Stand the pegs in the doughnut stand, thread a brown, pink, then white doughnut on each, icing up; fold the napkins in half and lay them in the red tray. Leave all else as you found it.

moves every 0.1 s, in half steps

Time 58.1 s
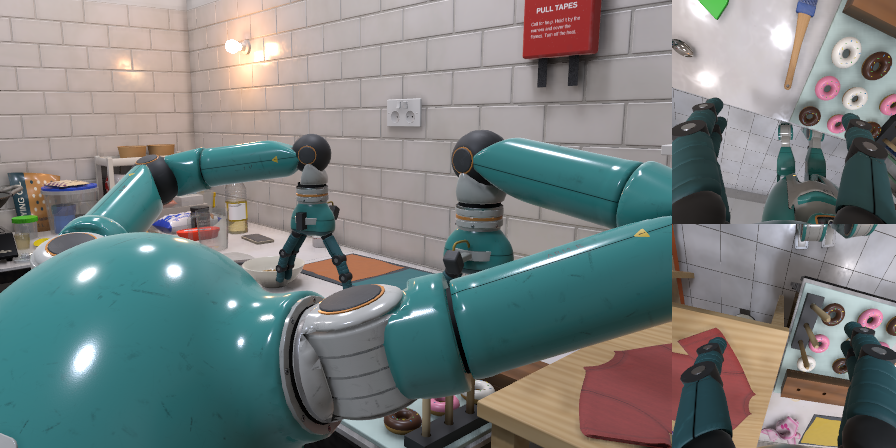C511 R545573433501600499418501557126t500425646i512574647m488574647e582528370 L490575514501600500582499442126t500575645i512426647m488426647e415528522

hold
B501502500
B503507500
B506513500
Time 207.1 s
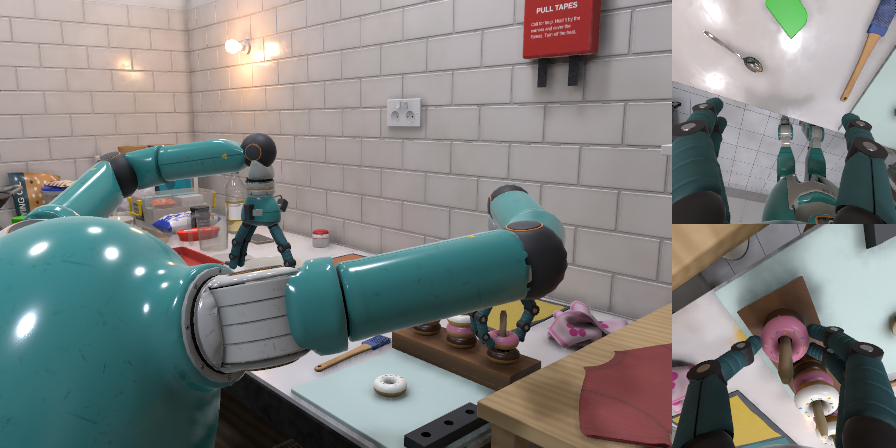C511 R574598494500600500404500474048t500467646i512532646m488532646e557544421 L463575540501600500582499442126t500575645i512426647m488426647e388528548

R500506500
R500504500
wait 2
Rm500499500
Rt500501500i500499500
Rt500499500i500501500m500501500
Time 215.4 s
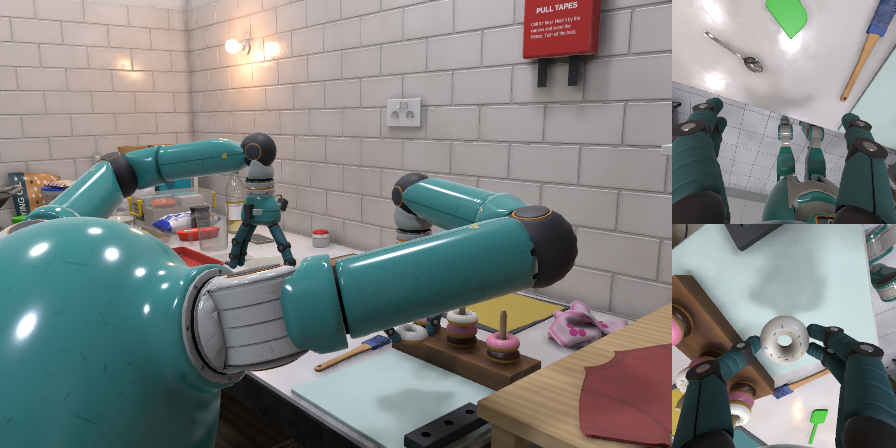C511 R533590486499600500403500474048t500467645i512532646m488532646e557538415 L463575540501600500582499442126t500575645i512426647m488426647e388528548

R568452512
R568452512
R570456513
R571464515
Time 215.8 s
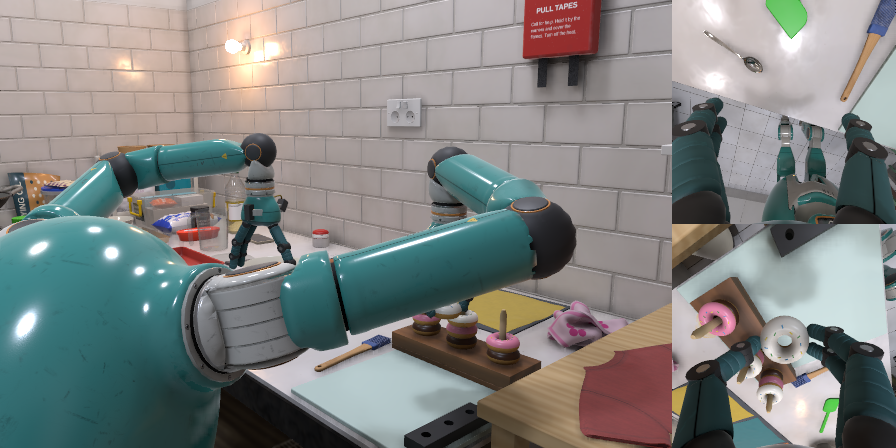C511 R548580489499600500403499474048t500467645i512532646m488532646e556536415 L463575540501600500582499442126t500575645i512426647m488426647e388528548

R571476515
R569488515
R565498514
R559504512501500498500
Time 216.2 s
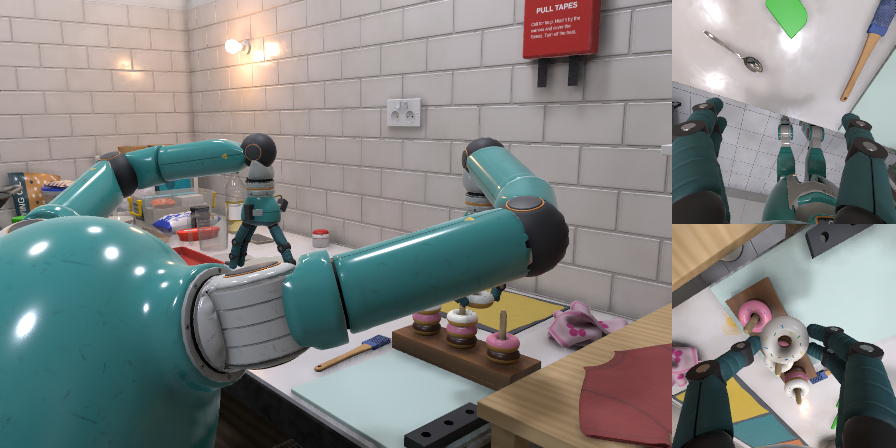C511 R563578492499600500403499474048t500467645i512532646m488532646e556536419 L463575540501600500582499442126t500575645i512426647m488426647e388528548

R552506509
R544506508
R533506507
R526504505
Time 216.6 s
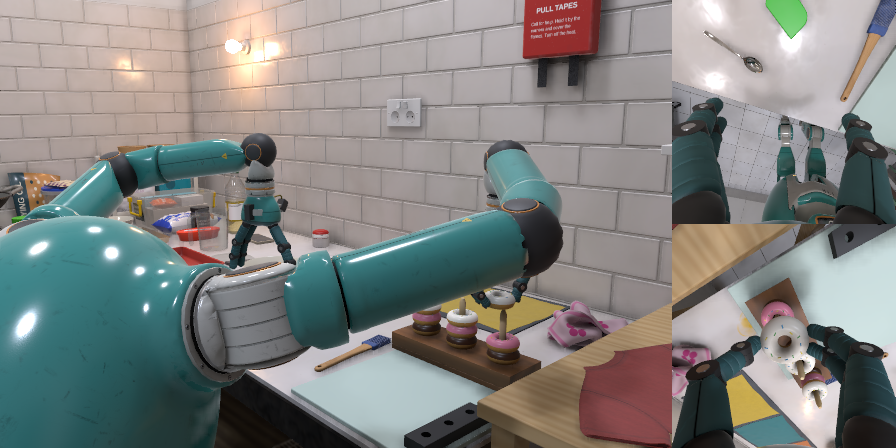C511 R571579494499600500403499474048t500467645i512532646m488532646e555537422 L463575540501600500582499442126t500575645i512426647m488426647e388528548

R518502504
R512500502
R506500502501500498500
hold
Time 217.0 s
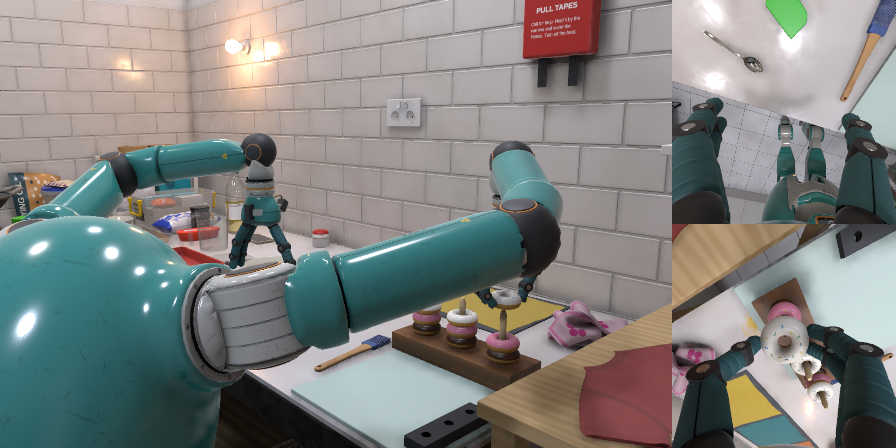C511 R574579494500600500403500474048t500467645i512532646m488532646e555537423 L463575540501600500582499442126t500575645i512426647m488426647e388528548

hold
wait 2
R500502500
R500506500
R501510498
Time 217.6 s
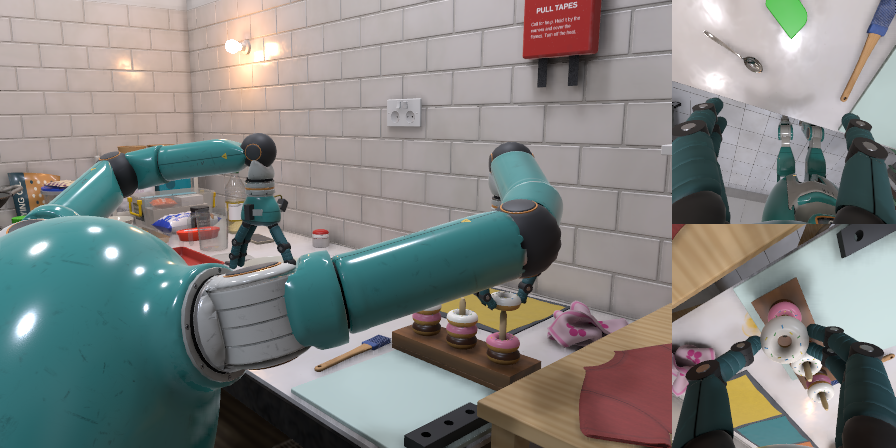C511 R574580494500600500403500474048t500467645i512532646m488532646e555538423 L463575540501600500582499442126t500575645i512426647m488426647e388528548

R501512498
R500516500
R497520501
R498522499e502504494
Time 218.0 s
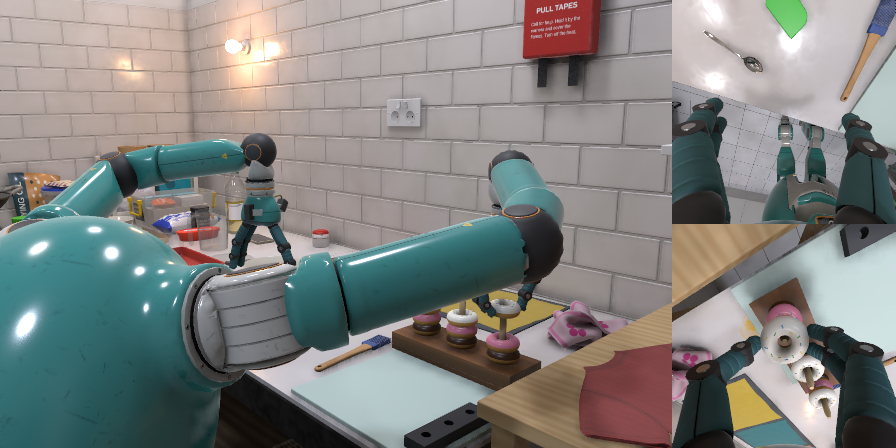C511 R573584494500600500403500474048t500467645i512532646m488532646e556539423 L463575540501600500582499442126t500575645i512426647m488426647e388528548

R500524500e501502496
R500526500
R500526500
R502524501
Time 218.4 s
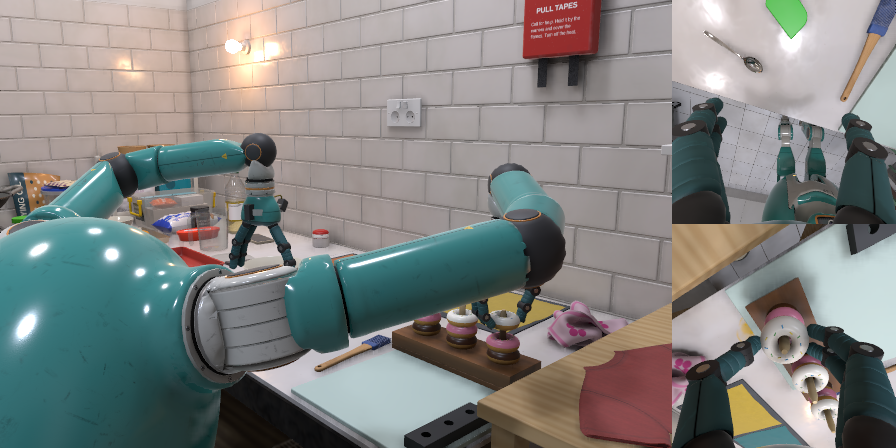C511 R573590494500600500403500474048t500467645i512532646m488532646e556540422 L463575540501600500582499442126t500575645i512426647m488426647e388528548

R500522500
R500518500
R500514500
R500510500
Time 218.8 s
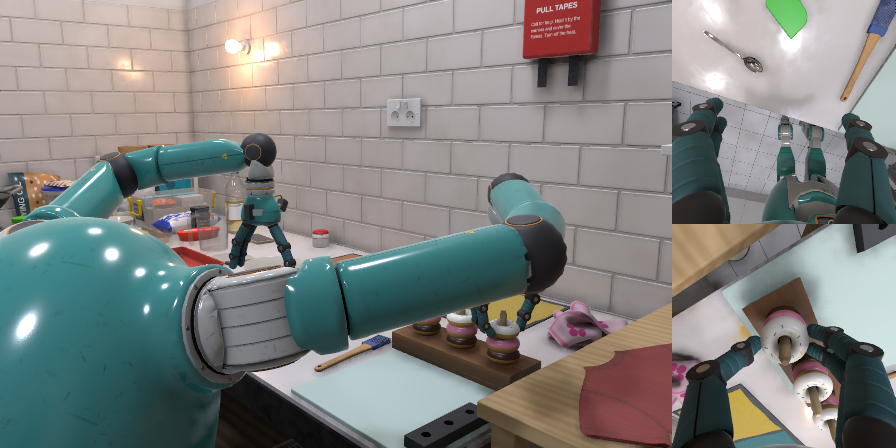C511 R573593494500600500403500474048t500467645i512532646m488532646e556542421 L463575540501600500582499442126t500575645i512426647m488426647e388528548

R500508500
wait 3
Rt500502500i500499500m500499500
Rt500501500i500499500m500499500
Rt500498500i500502500m500502500
Rt500497500i500503500m500503500
Rt500496500i500505500m500505500
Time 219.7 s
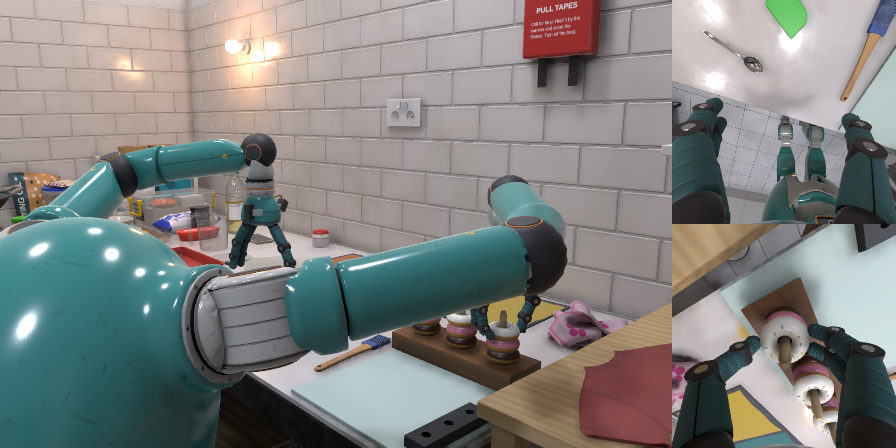C511 R573594494500600500403500474052t500465645i512534646m488534646e556542421 L463575540501600500582499442126t500575645i512426647m488426647e388528548

Rt500492500i500508500m500508500
Rt500491500i500509500m500509500
hold
Rt500496500
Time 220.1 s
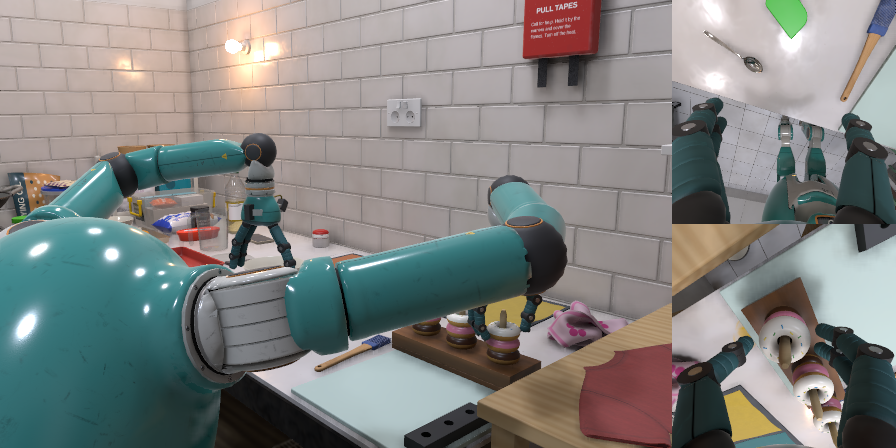C511 R573594494500600500403500474068t500457645i512542646m488542646e556542421 L463575540501600500582499442126t500575645i512426647m488426647e388528548

hold
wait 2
R500494500 L500496500
R500480500e499506502 L500482500e503502503
R500464500e499502504 L501464498e505498504
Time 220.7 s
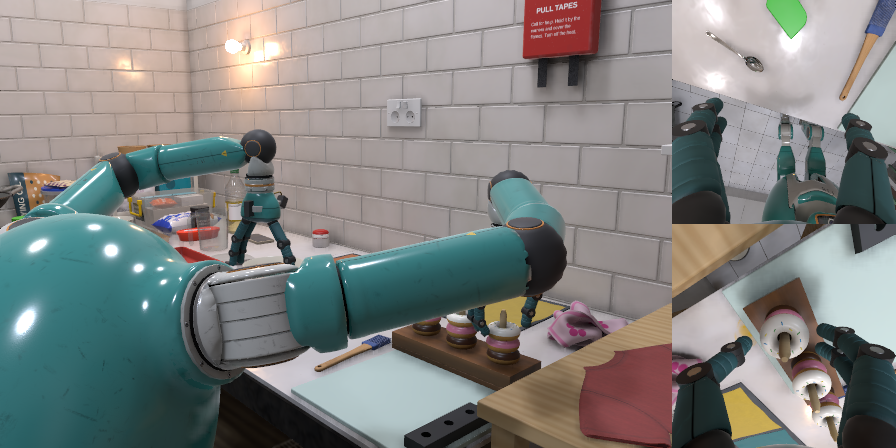C511 R573590494500600500403500474071t500455645i512543646m488543646e556543422 L463572540501600500582499442126t500575645i512426647m488426647e389529549

R502452501503500499500e496490505 L500450500503500499500e506484500
R500442500e494482506 L500444500e507476498
R500440500e493474508 L500442500e506466496
R500454500e491474508 L501454498e502468494
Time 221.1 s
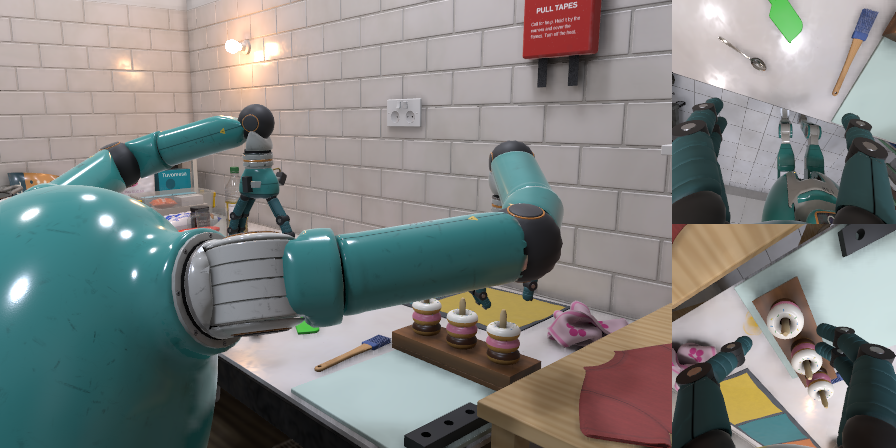C511 R573578494501600501404501474071t500455645i512543646m488543646e555539423 L462560540501600501582499442126t500575645i512426647m488426647e390523548

R500458500e491474508 L500458500e502468494
R500460500e490472505 L500462500e500468494
R500466500e490474505 L498466499e501470492
R500468500e487476506 L500468500e501472492
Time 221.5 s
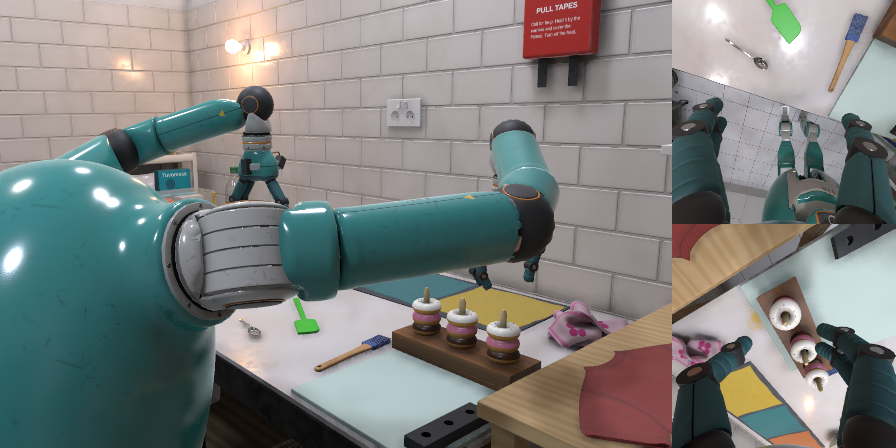C511 R574570494501600501404501474071t500455645i512543646m488543646e553533424 L462551540501600501582499442126t500575645i512426647m488426647e390516546

R500478500e485480508 L500476500e499474489
Re483486507 L502488501e499482489
R500508500497500501500 L501504503497500501500e501500496
hold
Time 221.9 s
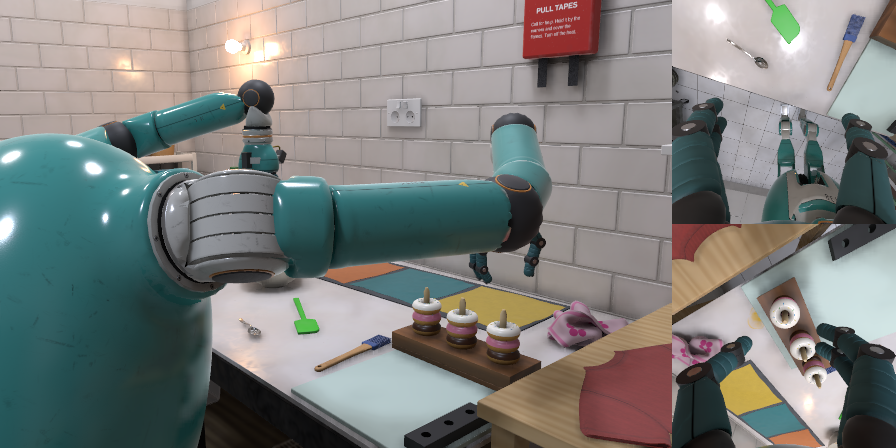C511 R573570494500600500404500474071t500455645i512543646m488543646e550530426 L463551540501600499582499442126t500575645i512426647m488426647e390513544

hold
hold
hold
B502501498
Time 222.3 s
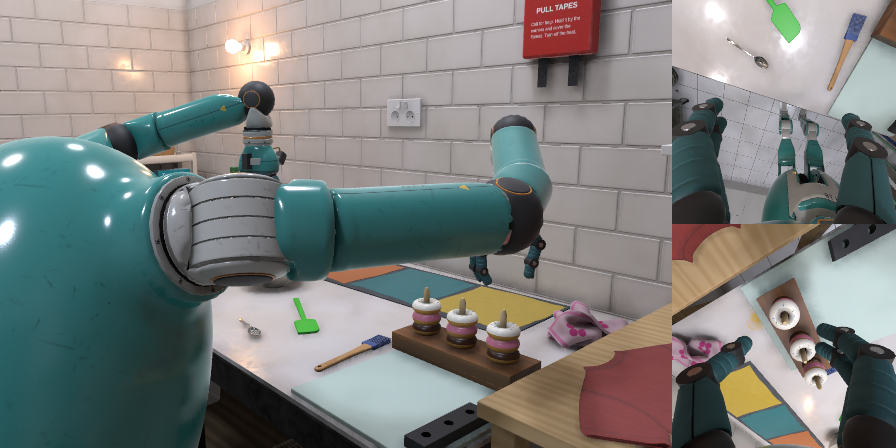C511 R573569494500600500403500474071t500455645i512543646m488543646e550531426 L463550540501600500582499442126t500575645i512426647m488426647e390514545

B510503492
B523508482
B537512471
B547515463
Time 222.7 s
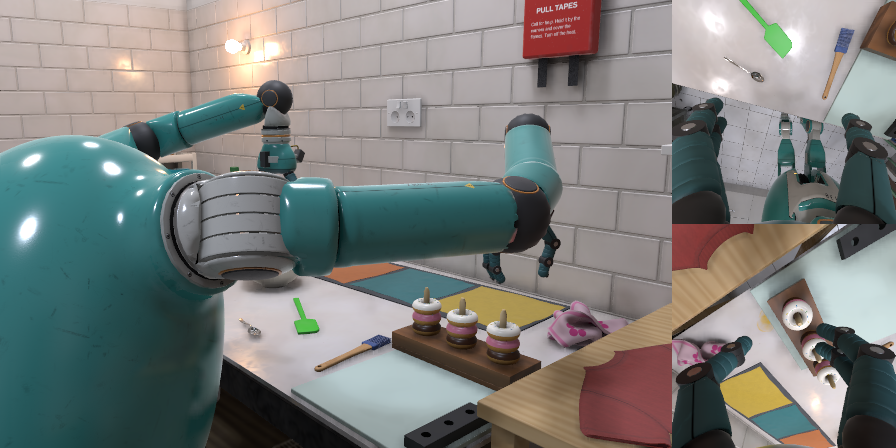C511 R581569495500600500402500480071t500455645i512543646m488543646e553531428 L474550548501600500578499437126t500575645i512426647m488426647e400514555

B554517458
B558518455
B558518454
B554516457
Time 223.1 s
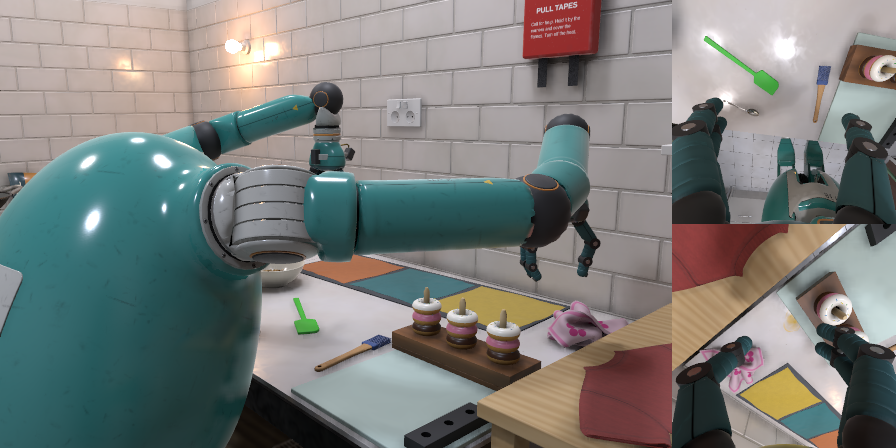C511 R597569497500600500400500492071t500455645i512543646m488543646e562531434 L496550562501600500570499429126t500575645i512426647m488426647e426514580

B548514462
B538512470
B525508479
B511504490
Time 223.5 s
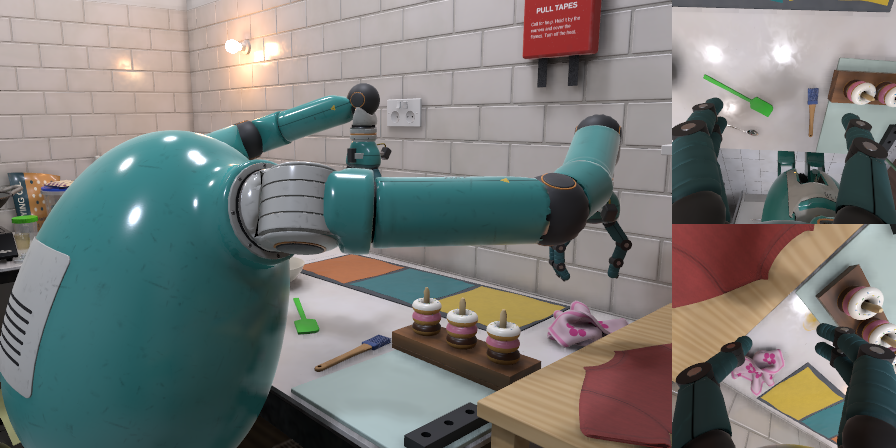C511 R610569497500600500400500502071t500455645i512543646m488543646e569531437 L517550572500600499563499422126t500575645i512426647m488426647e447514595

B508501498
B519500501
B536500500
B549500500
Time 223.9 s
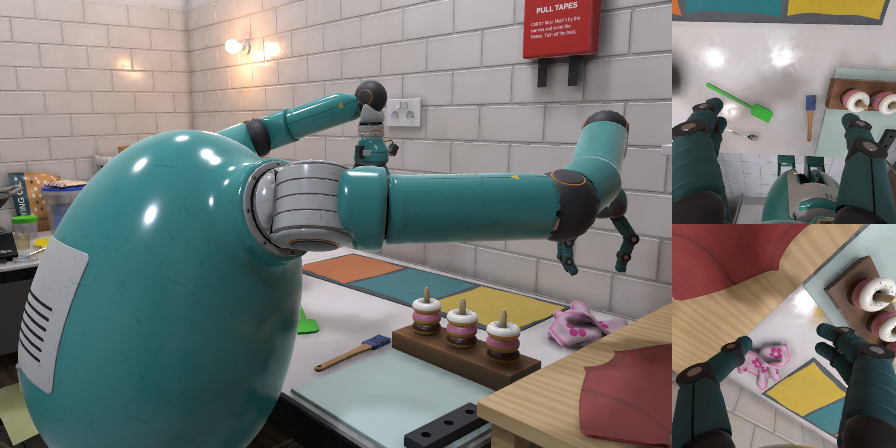C511 R617568502500600501400500502071t500455645i512543646m488543646e575531442 L524549577501600500563499422126t500575645i512426647m488426647e454513600

B553500500
B549500499
B538500499
B523500500
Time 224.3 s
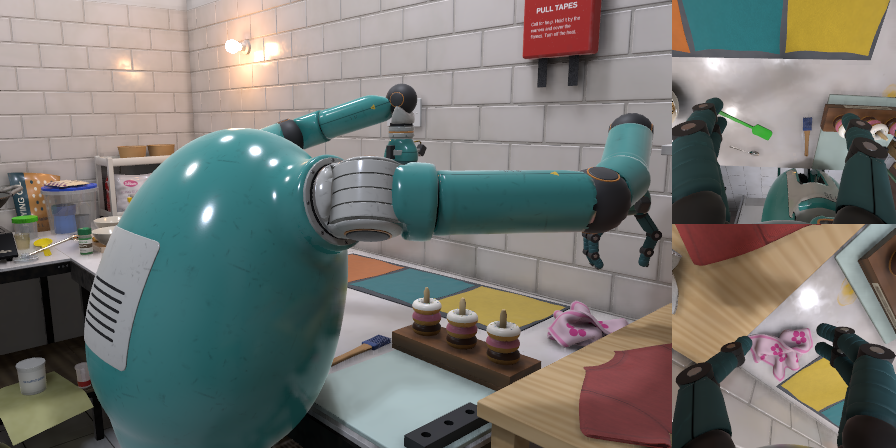C511 R633569515500600500400500502071t500455645i512543646m488543646e591531454 L540550590500600499562499422126t500575645i512426647m488426647e470514613

hold
hold
hold
hold
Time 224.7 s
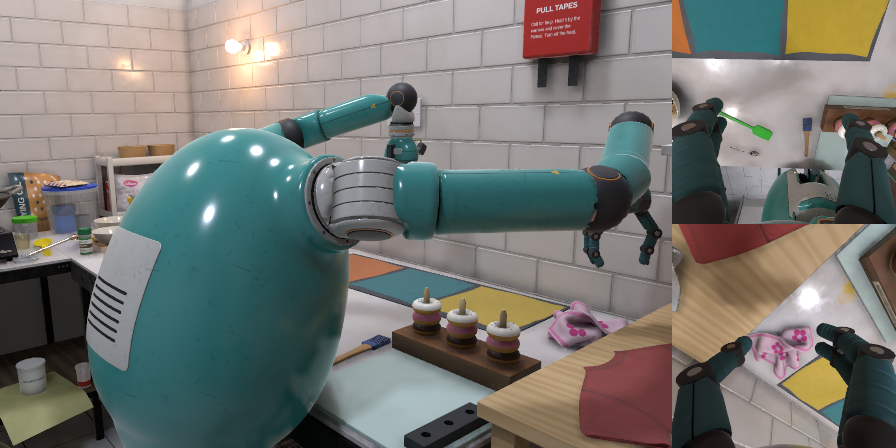C511 R633568514500600500400500502071t500455645i512543646m488543646e592531456 L539549589501600500562499422126t500575645i512426647m488426647e472514614

hold
hold
hold
hold
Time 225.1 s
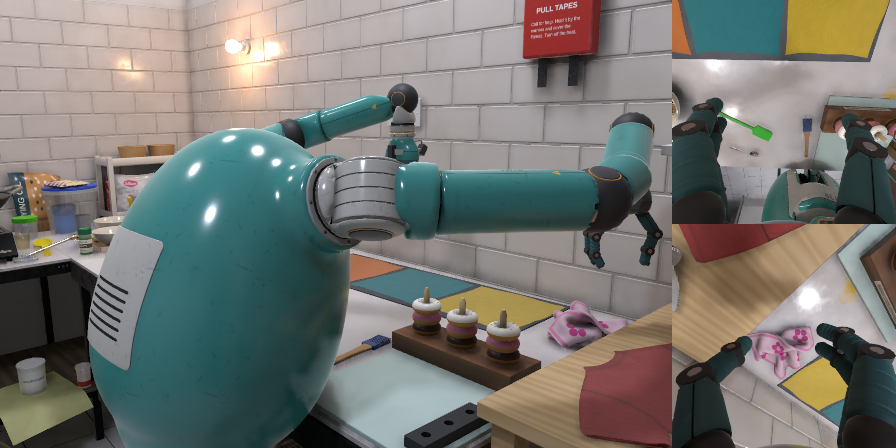C511 R633569515500600500400500502071t500455645i512543646m488543646e592531456 L540550590501600500563499422126t500575645i512426647m488426647e472514614

hold
hold
R496502505500498500500t500507500i500493500m500493500 L502504501500496500500t500493500i500507500m500507500
R490504511500496500500t500512500i500488500m500488500e499496502 L504506501500492500500t500488500i500512500m500512500e498492499
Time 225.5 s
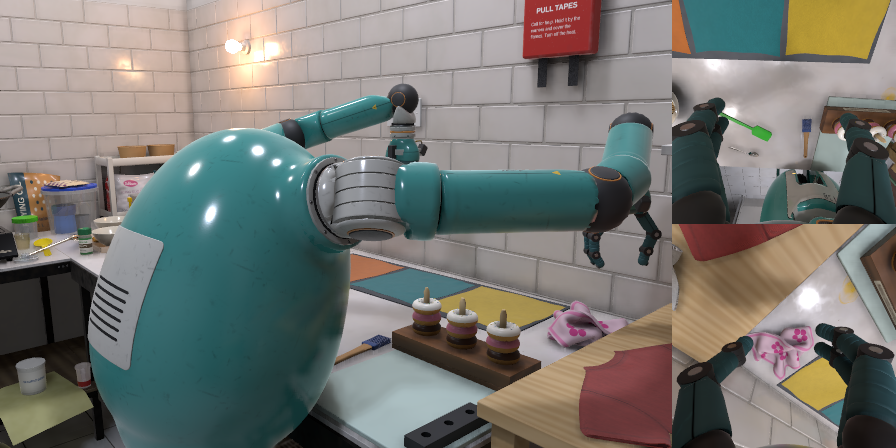C511 R633569515500600500400500501064t500459646i512540646m488540646e592531456 L540550590501600500564499423123t500571646i512430647m488430647e472514614

R486506516500494500500t500512500i500488500m500488500e501492503 L508510503500488500500t500489500i500511500m500511500e499488497
R488506517500492500500t500512500i500488500m500488500e501492504 L509512503500484500500t500491500i500511500m500511500e501490498
R485508518500492500500t500512500i500488500m500488500 L509518505500482500500t500493500i500511500m500511500e503500499
R484506522500490500500t500512500i500488500m500489500 L511518504500480500500t500494500i500511500m500511500
